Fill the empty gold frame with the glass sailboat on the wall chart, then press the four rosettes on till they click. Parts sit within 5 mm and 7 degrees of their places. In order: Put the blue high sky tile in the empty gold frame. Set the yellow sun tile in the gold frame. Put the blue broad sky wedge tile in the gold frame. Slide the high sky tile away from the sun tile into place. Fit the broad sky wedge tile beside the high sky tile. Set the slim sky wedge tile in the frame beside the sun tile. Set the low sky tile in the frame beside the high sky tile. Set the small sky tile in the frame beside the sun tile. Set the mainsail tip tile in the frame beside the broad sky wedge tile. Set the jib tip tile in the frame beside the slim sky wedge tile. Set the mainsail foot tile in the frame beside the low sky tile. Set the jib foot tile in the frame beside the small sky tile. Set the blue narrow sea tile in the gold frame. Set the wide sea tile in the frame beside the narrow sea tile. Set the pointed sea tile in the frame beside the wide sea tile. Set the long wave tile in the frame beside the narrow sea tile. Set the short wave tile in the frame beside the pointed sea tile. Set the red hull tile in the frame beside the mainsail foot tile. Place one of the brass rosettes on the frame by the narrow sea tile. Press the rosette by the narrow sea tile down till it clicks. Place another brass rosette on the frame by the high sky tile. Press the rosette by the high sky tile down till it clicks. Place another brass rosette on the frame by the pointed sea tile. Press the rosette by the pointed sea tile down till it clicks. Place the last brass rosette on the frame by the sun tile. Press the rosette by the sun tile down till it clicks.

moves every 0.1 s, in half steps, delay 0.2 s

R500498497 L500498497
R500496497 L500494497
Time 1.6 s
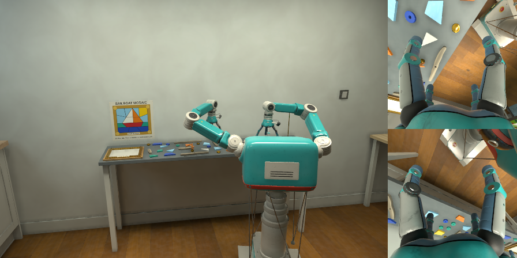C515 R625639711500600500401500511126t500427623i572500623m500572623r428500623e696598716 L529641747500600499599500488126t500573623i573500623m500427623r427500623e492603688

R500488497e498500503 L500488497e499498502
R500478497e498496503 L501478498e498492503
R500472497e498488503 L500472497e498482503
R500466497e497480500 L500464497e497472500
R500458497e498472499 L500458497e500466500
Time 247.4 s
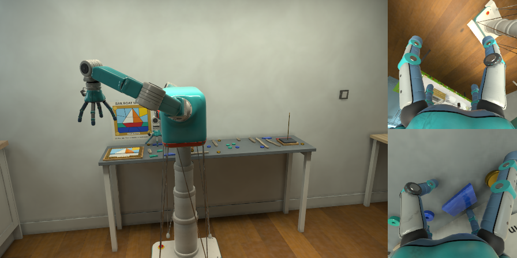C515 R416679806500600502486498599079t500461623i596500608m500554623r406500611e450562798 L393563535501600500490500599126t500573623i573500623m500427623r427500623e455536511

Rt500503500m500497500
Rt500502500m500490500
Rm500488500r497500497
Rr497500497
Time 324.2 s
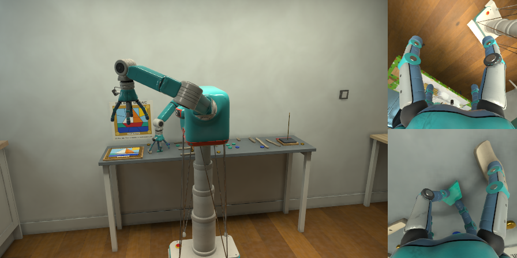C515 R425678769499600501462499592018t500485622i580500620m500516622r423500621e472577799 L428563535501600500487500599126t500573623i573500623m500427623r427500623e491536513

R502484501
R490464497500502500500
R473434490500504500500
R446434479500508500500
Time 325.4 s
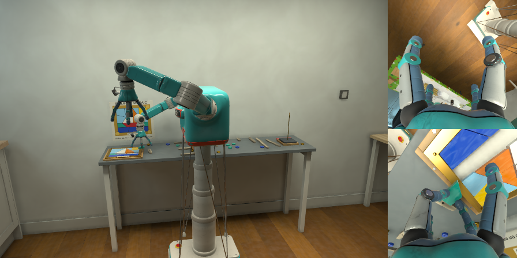C515 R389666755500600501481499598018t500485622i577500621m500516622r424500622e450588786 L428563535501600500487500599126t500573623i573500623m500427623r427500623e491536513

R488496496
hold
hold
R500498500499500502500
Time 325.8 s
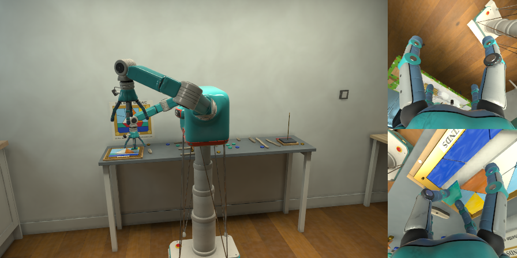C515 R380666752500600501487499599018t500485622i577500621m500516622r424500622e443591780 L428563535501600500487500599126t500573623i573500623m500427623r427500623e491536513

hold
hold
hold
R503510500
R504522498
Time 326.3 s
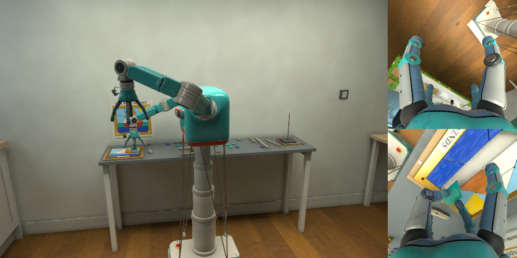C515 R380666752499600501487499599018t500485622i577500621m500516622r424500622e443591780 L428563536501600500487500599126t500573623i573500623m500427623r427500623e491536513

R504526498
R503524500
R503514500
hold
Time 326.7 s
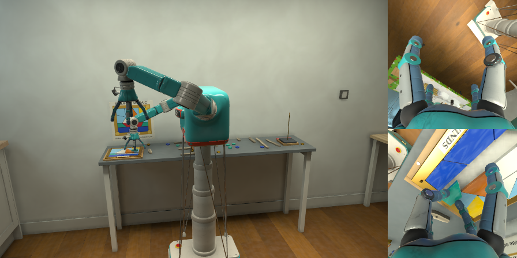C515 R380671751499600501487499599018t500485622i577500621m500516622r424500622e443594779 L428563536501600500487500599126t500573623i573500623m500427623r427500623e491536513

R500498500
hold
hold
hold
R502498501500502500500
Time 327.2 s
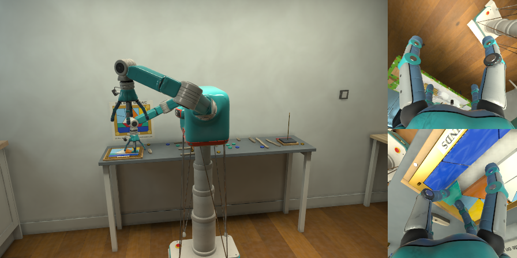C515 R380672751499600501487499599018t500485622i577500621m500516622r424500622e443594778 L428563535501600500487500599126t500573623i573500623m500427623r427500623e491536513

R503500502500504500500
R503504500
R503506500
R502506501
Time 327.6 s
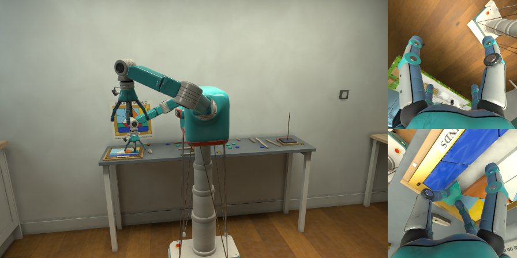C515 R380673751499600501488499599018t500485622i577500621m500516622r424500622e443594778 L428563535501600500487500599126t500573623i573500623m500427623r427500623e491536513

R502506501
R503504500
R506502499
hold
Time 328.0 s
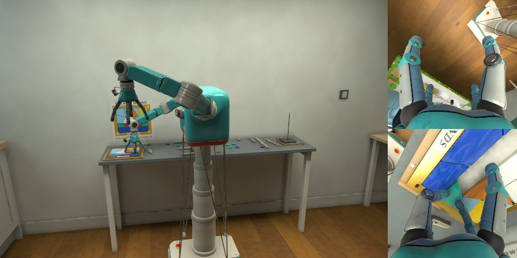C515 R381675751499600501488499599018t500485622i577500621m500516622r424500622e443595778 L428563535501600500487500599126t500573623i573500623m500427623r427500623e491536513

hold
R502496501
hold
hold
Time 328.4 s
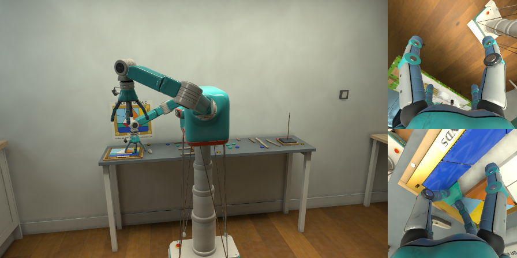C515 R381675751499600501488499599018t500485622i577500621m500516622r424500622e444596778 L428563535501600500487500599126t500573623i573500623m500427623r427500623e491536513

hold
Rt500508496i501500500m500487494r498500499
Rt500501498i509500495m500496497r490500495
Rt500494500i515500491m500505500r486500492
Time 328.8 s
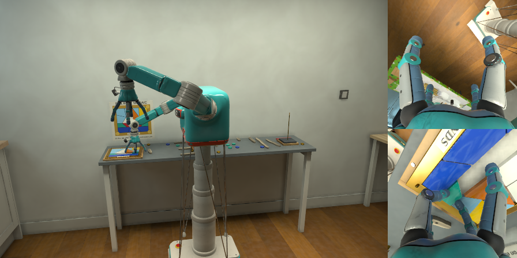C515 R381675751499600501488499599018t500485622i577500621m500516622r424500622e444596778 L428563535501600500487500599126t500573623i573500623m500427623r427500623e491536513

Rt500491501i514500491m500508501r487500492
Ri510500493m500510502r490500493
Ri506500495m500506501r492500494
Ri504500496r494500495
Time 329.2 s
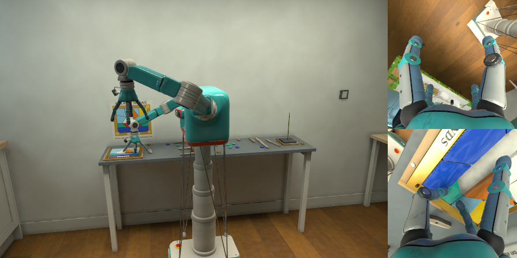C515 R381675751499600501488499599032t500477623i592500613m500522623r410500614e444595778 L428563535501600500487500599126t500573623i573500623m500427623r427500623e491536513

Ri503500497
Ri503500497
Ri502500498
R502494501
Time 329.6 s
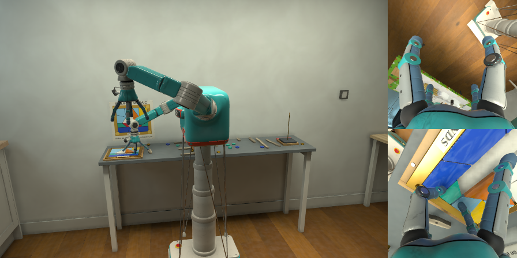C515 R381675751499600501488499599036t500475623i593500611m500524623r404500609e444595778 L428563535501600500487500599126t500573623i573500623m500427623r427500623e491536513

R505482503
R517466517i502500498
R535450537500498500500i502500498
R556454560500496500500
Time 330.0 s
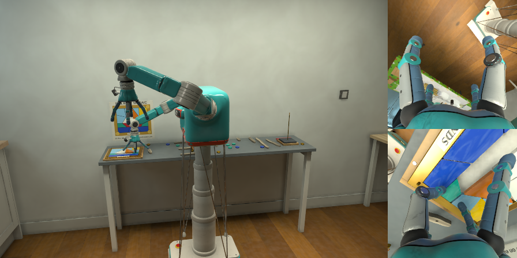C515 R382671753499600501488499599036t500475623i592500612m500525623r404500609e445593780 L428564535501600500487500599126t500573623i573500623m500427623r427500623e491536513

R573476577500496500500i502500498
R581492585498496499500i502500498e568446553
R582498591498496499500
R582498591500494500500
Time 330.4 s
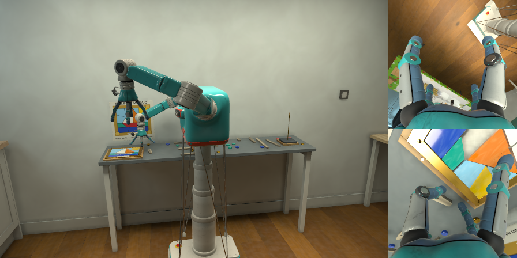C515 R394666766499600501486499599036t500475623i591500613m500525623r404500609e455586790 L428563536501600500487500599126t500573623i573500623m500427623r427500623e491536513

R585498591500494500500
R582496588498496499500i504500497
R575496584498496499500
R562498569501496498500
